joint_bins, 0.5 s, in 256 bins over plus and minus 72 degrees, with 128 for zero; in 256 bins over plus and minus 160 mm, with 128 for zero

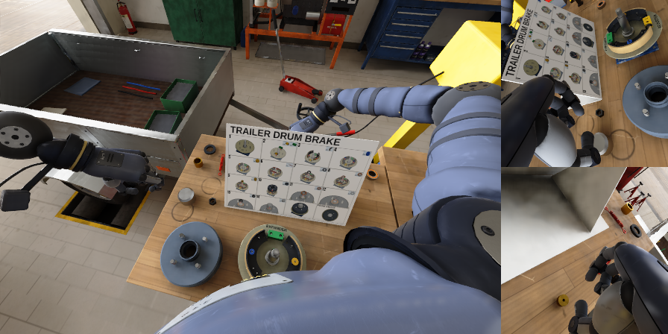R joints 83 59 -115 73 140 -58 -99, 506 -354 921, -1 0 -100, 3 100 0, 15, tips 17 26 107, 17 68 108, 6 44 75, -10 41 66, -21 39 59. L joints 98 61 -101 120 119 -58 -50, 390 150 1093, 0 0 -100, 17 99 0, 13, tips 18 -27 106, 17 -66 108, 6 -43 74, -10 -40 66, -22 -39 60. Torso joints 799. Base. Head -19 56. Camera 117 -23 1499, 53 -18 -83, -33 -95 0

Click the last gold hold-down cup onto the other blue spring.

119 124 131 121 130 131 122 41 128 128 128 128 128 128 128 128 128 128 128 128 128 128 128 128 128 128 128 128 128 128 34 128 128 128 128 128 128 128 128 128 128 128 128 128 128 128 128 128 128 128 128 128
